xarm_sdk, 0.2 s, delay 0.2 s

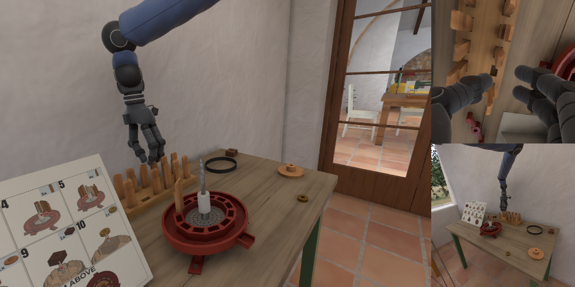R 841 -395 173, -10 2 -100, -97 23 10, 27, tips 0 -25 177, 15 24 178, -15 24 179. Base. Camera 427 132 418, 30 -90 -31, -95 -30 -5
arm.set_servo_cartesian([841.3, -395.5, 173.1, 174.3, -0.3, -103.1])
arm.set_gripper_position(149)
arm.move_thumb(0.0, -25.1, 176.8)
arm.move_index(15.2, 24.1, 178.3)
arm.move_middle(-15.2, 24.2, 178.7)
base.move(0.0, 0.0, 0.0)

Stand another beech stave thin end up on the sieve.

arm.set_servo_cartesian([900.3, -434.1, 152.9, 176.5, -0.1, -111.9])
arm.set_gripper_position(153)
arm.move_thumb(0.0, -25.6, 176.8)
arm.move_index(15.2, 24.2, 178.3)
arm.move_middle(-15.2, 24.3, 178.7)
base.move(-0.1, 0.0, 0.0)
